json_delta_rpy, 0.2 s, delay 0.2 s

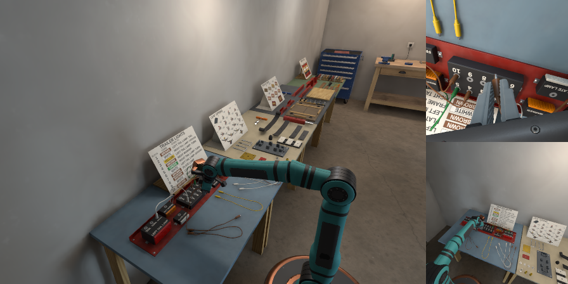R 606 -335 950, 21 -29 -94, 18 95 -25, 10. Base. Camera 584 721 1859, -2 -87 -49, -100 4 -1

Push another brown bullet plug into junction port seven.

{"arm": {"position": {"x": 13.5, "y": -9.6, "z": -20.6}, "rotation": {"roll": 1.5, "pitch": -11.4, "yaw": -4.3}, "grip": 0.00}}
